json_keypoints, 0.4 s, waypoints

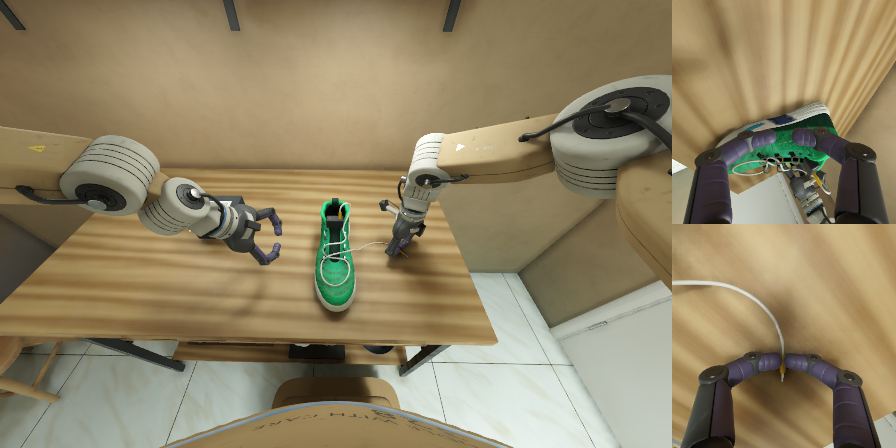R 471 -176 0, 0 0 -100, 67 -74 0, 1, tips 0 -10 130, 0 7 130. L 428 131 102, 38 -43 -82, 91 -1 42, 15, tips 0 16 130, 0 -16 131. Base. Head 0 48. Camera 105 1 520, 67 0 -75, 0 -100 0
{"right": {"points": [470.5, -176.6, 120.0, 463.8, -168.7, -0.1, 477.9, -184.1, 0.0], "thumb": [0.0, -10.0, 129.6], "index": [0.0, 7.5, 130.4]}, "left": {"points": [383.0, 182.3, 200.6, 444.5, 130.6, 109.7, 412.5, 130.9, 94.7], "thumb": [0.0, 16.1, 129.9], "index": [0.0, -15.9, 130.5]}, "base": [0.0, 0.0, 0.000], "head": [-0.002, 0.837]}

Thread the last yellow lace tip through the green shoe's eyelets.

{"right": {"points": [471.1, -175.9, 120.3, 464.5, -168.0, 0.3, 478.5, -183.4, 0.3], "thumb": [0.0, -6.0, 127.6], "index": [0.0, 1.4, 127.8]}, "left": {"points": [383.7, 181.1, 200.9, 445.1, 129.5, 109.9, 413.3, 129.8, 95.0], "thumb": [0.0, 16.0, 129.9], "index": [0.0, -15.2, 130.8]}, "base": [0.1, 0.1, 0.001], "head": [-0.002, 0.835]}
